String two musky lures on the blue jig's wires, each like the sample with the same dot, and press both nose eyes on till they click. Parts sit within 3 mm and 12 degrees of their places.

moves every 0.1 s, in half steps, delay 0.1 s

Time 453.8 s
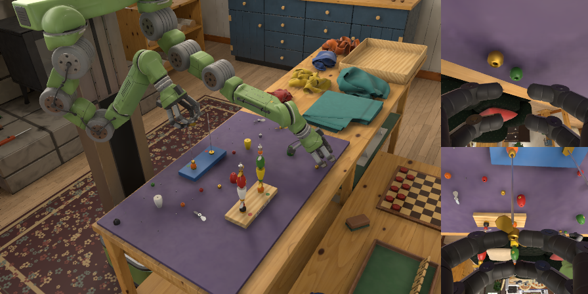C535 R464663523553578467553500585008t518487631i518511631m482507630r482493630e378671543 L583711526563578499502500600019t518517631i518482631m482482631r482517631e487643575

R497516500 L496524502i500505500m500505500r500495500
R499516501 L497512500t500497500i500505500m500506500r500494500
R499512501i500499500m500499500r500501500 Lt500498500i500505500m500506500r500494500
R499508501t500499500i500500501m500499500r500501500 Lt500498500i500505500
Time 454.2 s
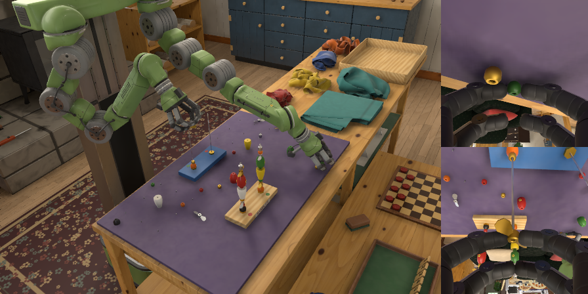C535 R464665523553578467553500585008t518487631i518511630m482507630r482493630e376672543 L583713526563578499502500600011t518513631i518486631m482488631r482512631e487642574

Ri500501500m500501500r500499500 Lt500502500i500500499m500506500r500494500
Rt500498500i500502500m500502500r500498500 Lm500506499r500494499
Rt500497500i500503500m500503500r500497500 Lt500499499i500502499m500501499r500499499
Rt500497500i500503500m500503500r500497500 Li500504499m500501498r500499498
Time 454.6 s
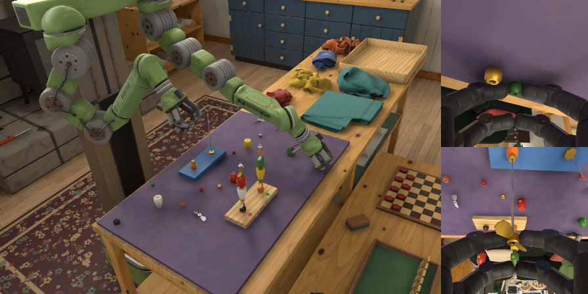C535 R464665523553578467553500585012t518485631i518513631m482508631r482491630e376672543 L583713526563578499502500600011t518513630i518486630m482493631r482507631e487642574

Rt500499500i500502500m500506500r500495500 Lt500498500
Rt500501500
Rr500496500
hold
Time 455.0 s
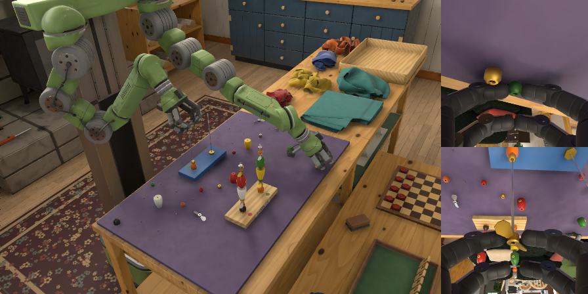C535 R464665523553578467553500585014t518485631i518515631m482514631r482486630e376672543 L583713526563578499502500600010t518513630i518487631m482493630r482507630e487642574

R499496501
R499488501t500501500
R497482500
R496480502e521490500
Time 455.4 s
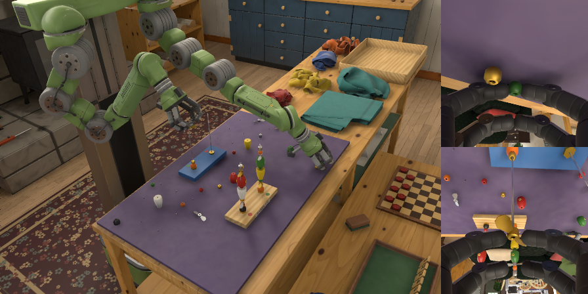C535 R464663523553578467553500585013t518486631i518515631m482514631r482486630e377671543 L583713526563578499502500600010t518513630i518487631m482493630r482507630e487642574

R494484500
R497494500
hold
hold
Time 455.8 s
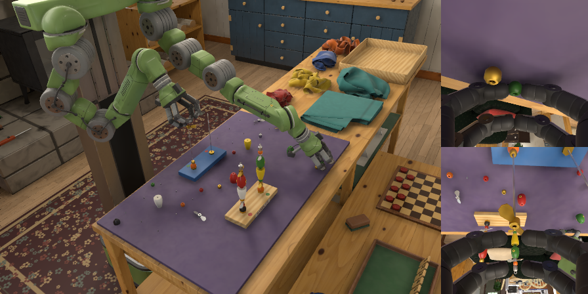C535 R464660523553578467553500585013t518486631i518515631m482514631r482485630e379671543 L583713526563578499502500600010t518513630i518487631m482493630r482507630e487643574

hold
Rt500505500i500495500m500495500r500505500
hold
Rt500505500i500495500m500495500
Rt500504500i500494500m500495500r500505500
Rt500504500i500495500m500495500r500505500
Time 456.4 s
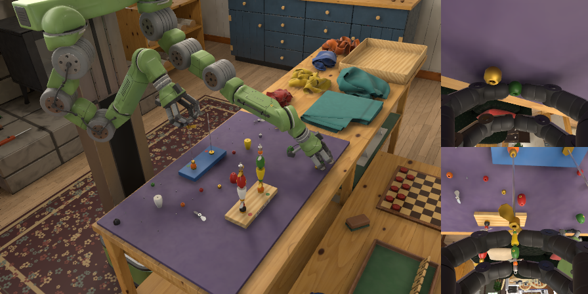C535 R464660523553578467553500585002t518491631i518510631m482509631r482490630e379671543 L583713526563578499502500600010t518513630i518487631m482493630r482507630e487643574

Rt500504500i500495500m500495500r500505500
R499506501t500502498i500496498m500496498r500503498
R500514500t500509493i500484489m500485490r500515490
R500520500t500507495i500488492m500489493r500511493
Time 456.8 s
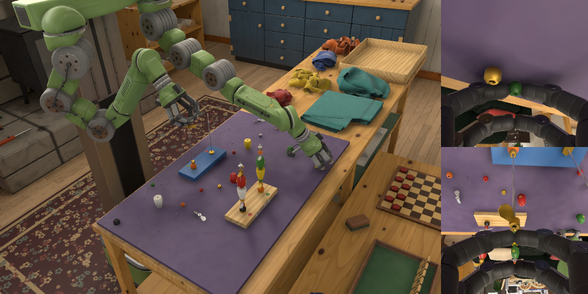C535 R464661523553578467553500585000t518494630i518506630m482505630r482494630e379671543 L583713526563578499502500600010t518513630i518487631m482493630r482507630e487643574

R500522500t500502499i500495498m500496498r500504498
R500524500t500510494i500484490m500485490r500515491
R500524500t500517486i500474478m500474478r500526479
R500524500t500522481i500468470m500469469r500531470
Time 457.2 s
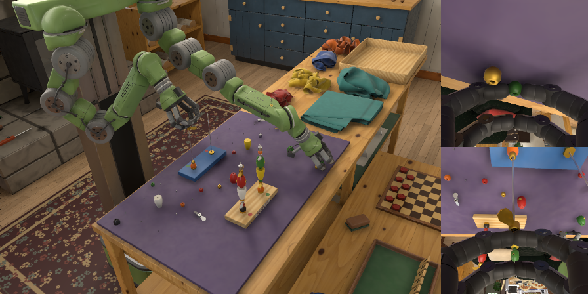C535 R464664523554578467553499585000t518494629i518506630m482505630r482495630e377672543 L583713526563578499502500600010t518513630i518487631m482493630r482507630e487643574

Rt500521482i500469471m500469470
Rt500520484i500469473r500530471
hold
hold
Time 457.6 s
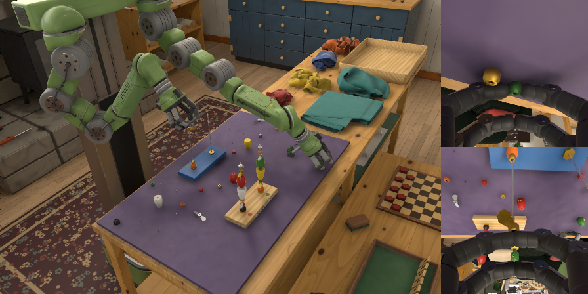C535 R464664523553578467553499585000t518495628i518505628m482505630r482495629e377673543 L583713526563578499502500600010t518513630i518487631m482493630r482507630e487643574

R503508497t500519486i500471476m500472474r500528475
R501500499t500510494i500483489m500483487r500517487
R501498499t500499500i500498499m500498498r500502498
Rt500495502i500505502m500505501r500496501
hold
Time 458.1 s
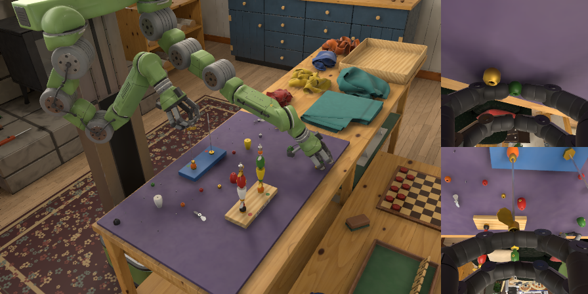C535 R464664523553578467553500585000t518494629i518505629m482506630r482494629e378672543 L583713526563578499502500600010t518513630i518487630m482493630r482507630e487643574

R500504500r500497501
R500510500
R500518500
R500526500
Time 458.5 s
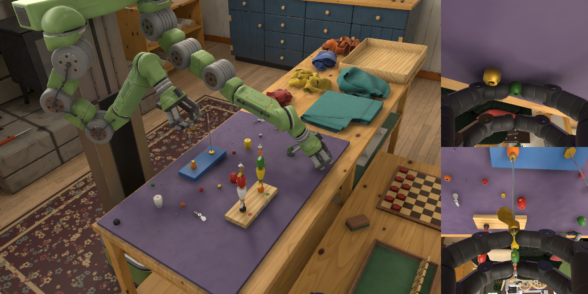C535 R464664523554578467553499585001t518491629i518509630m482509631r482491630e377673543 L583713526563578499502500600010t518513630i518487630m482493630r482507630e487643574

R500532500t501499502
R500538500t501498502i500502502
R500544500
R500542500
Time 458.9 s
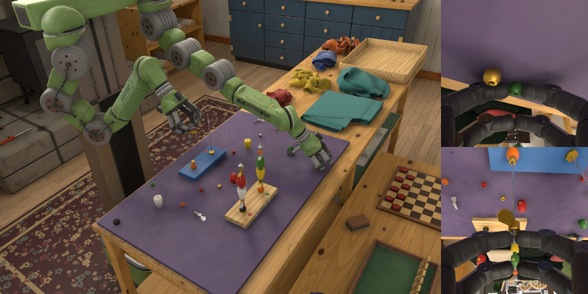C535 R464670523553578467553499585002t519491629i518509629m482510631r482491630e374675543 L583713526563578499502500600010t518513630i518487630m482493630r482507630e487643574

R500534500t500498503
R500524500i500502503
Ri500503503
R497502500
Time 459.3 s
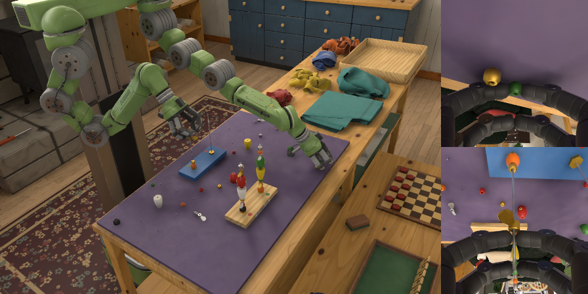C535 R464673523553578467553499585002t519491630i518509630m482510631r482491630e372676543 L583713526563578499502500600010t518513630i518487630m482493630r482507630e487643574

R497492500
R499484501
R499482501t500501499i500499499
R499488501
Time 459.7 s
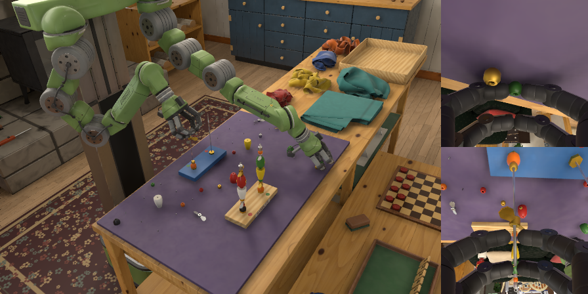C535 R464671523553578467553500585006t519489632i518511632m482510631r482491630e374675543 L583713526563578499502500600010t518513630i518487630m482493630r482507630e487643574

hold
Ri500499499
hold
R499500501t500498499i500502499m500503499r500497500 L501502501
R489490506t500492499i500508500m500508500r500491500 L500488500
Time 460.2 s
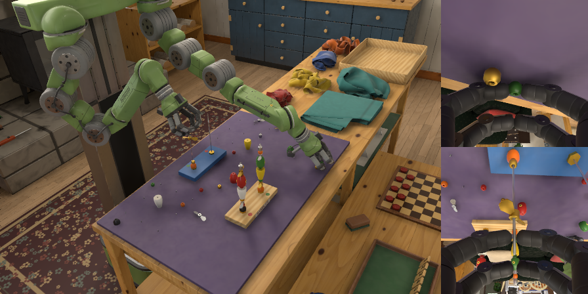C535 R464669523553578467553500585004t519490631i518510631m482510631r482490631e374675543 L583713526563578499502500600010t518513630i518487630m482493630r482507630e487643574

R479476511t500487501i500513500m500513500r500487500 L497474500
R469460513t500489501 L487462499499502499500
R464452507t500494500r500493500 L467460500499504499500
R470462483500494500500 L442454498500506500500
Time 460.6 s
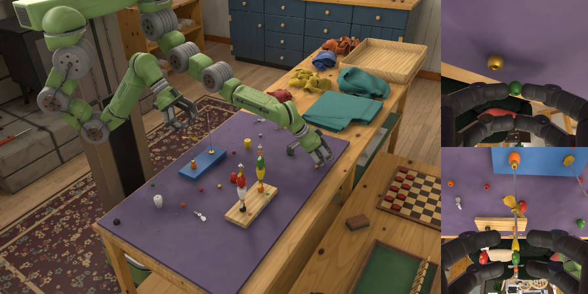C535 R459662525553578467553500585028t519478631i518522631m482522631r482478631e373671543 L580707526563578498503500600010t518513631i518487631m482493630r482507630e483647577

R482480454500486500500e510492498 L418446498500508500500e436546528
R492498420500482500500e518504495 L402440497500510500500e428546531
R498508395500480500500 L394438498501512499500
R498516384500478500500 L389436496501512499500
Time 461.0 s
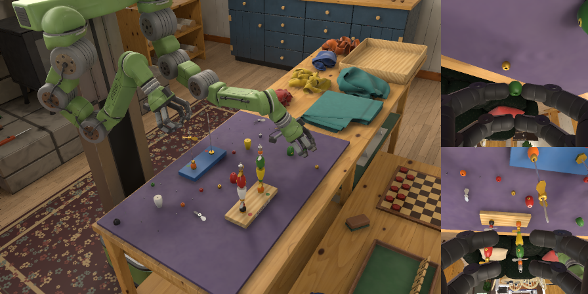C535 R457660507557578475540499591030t519477631i518523631m482523631r482477631e375671542 L558692525563577492512500599010t518513631i518487631m482493630r482507630e468657584

R492524381499476499500 L385440495501512501500
R479538386497478500500 L382446495501514501500
R467552394497482500500 L382450495501516501500
R455566407500486500500 L379454495501518501500
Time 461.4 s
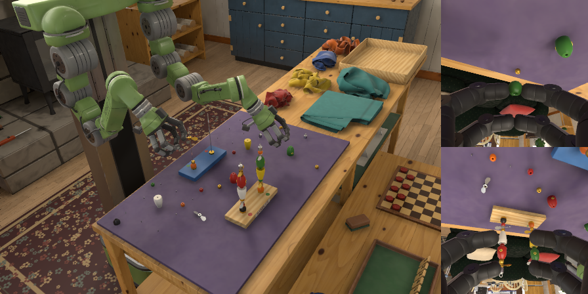C535 R452668483561578484526500597030t519477631i518523631m482523631r482477631e378673537 L534681524562577486523500597010t518513631i518487631m482493630r482507630e454661591

R447578419500490500500 L378458497500518500500
R439586430499492499500 L377462498500518500500
R432588441497492500500 L375462497500518503500
R423588451499490501500 L375462497500518503500
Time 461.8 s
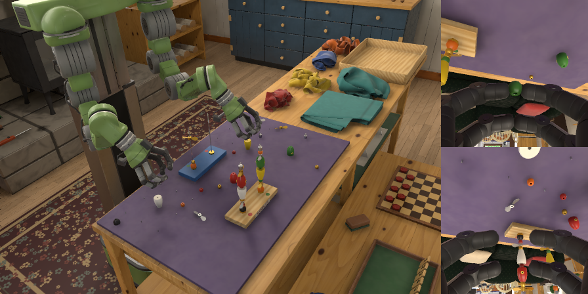C535 R441683470562577488519499598030t519477631i518523631m482523631r482477631e375678537 L511673523560577478534500594010t518513631i518487631m482493630r482507630e443662598

R416584461499486501500 L377462498501518501500
R406578476499478501500 L378462500501516501500
R399570486499470501500 L378462500500514503500
R399560497499468501500 L380464501500514503500
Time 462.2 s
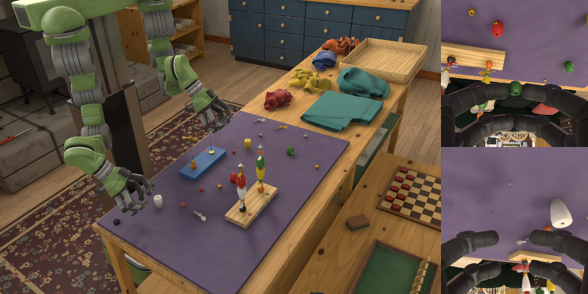C535 R419700464563577500501500600030t519477631i518523631m482523631r482477631e373680537 L482663523556577470547500588010t518513631i518487631m482493630r482507630e435660603

R405550506500470500500 L387468502501514501500e476490500
R425536510500476503500e494494486 L411476502500512500500e481496491
R451524509500484503500e495496487 L436488501500508500500e488498492
R478514507500492503500 L463508502
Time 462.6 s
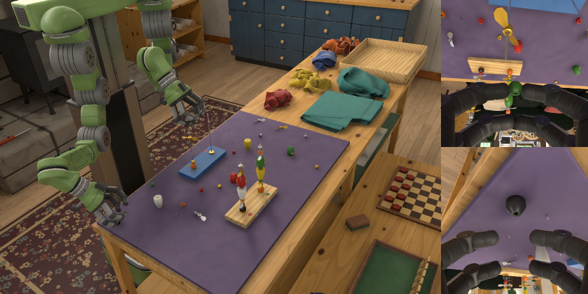C535 R404707466563577509486500599030t519477631i518523631m482523631r482477631e371680535 L465658523554577466553499585010t518513631i518487631m482493630r482507630e431659604

L483520501
L494518500
hold
hold
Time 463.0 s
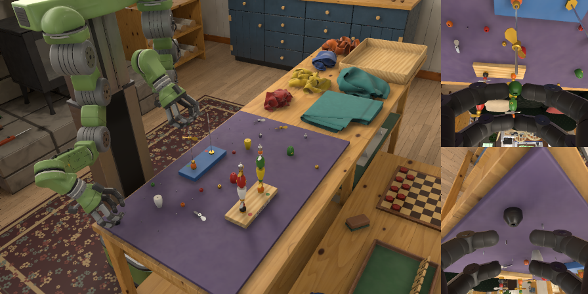C535 R404707466562578510485500599030t519477631i518523631m482523631r482477631e371680534 L463661523554577467553499585010t518513631i518487631m482493630r482507630e430660605

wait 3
L500502506
hold
R502500504
hold
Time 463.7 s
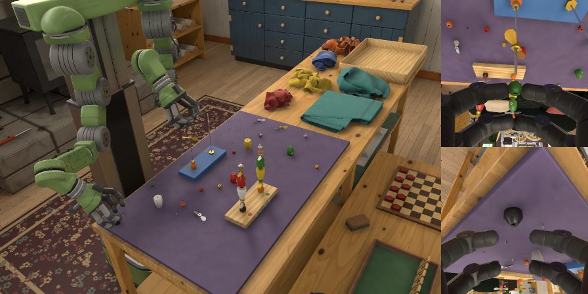C535 R404707466562578510485500599030t519477631i518523631m482523631r482477631e371680534 L464661523554577467553500585010t518513631i518487631m482493630r482507630e430660605

hold
R501514501 L502508504
R503526500t500504500i500497500m500497500r500503500 L502516504
R503532500t500507500i500495500m500495500r500505500 L500520503
